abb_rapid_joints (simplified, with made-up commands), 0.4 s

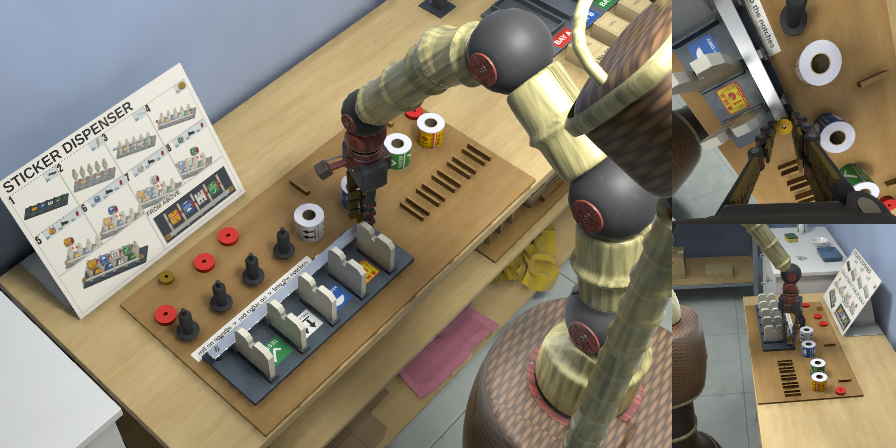R joints 12 14 37 94 0 35 107, 547 -109 73, 0 0 -100, 88 -48 0, 25. Torso joints 249. Base. Camera -102 821 1492, 38 -49 -79, -80 -60 -1
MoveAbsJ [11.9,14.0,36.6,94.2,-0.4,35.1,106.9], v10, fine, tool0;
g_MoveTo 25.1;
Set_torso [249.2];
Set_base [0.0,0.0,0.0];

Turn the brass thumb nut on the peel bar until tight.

MoveAbsJ [11.9,14.0,36.6,94.2,-0.3,35.0,107.2], v10, fine, tool0;
g_MoveTo 40.1;
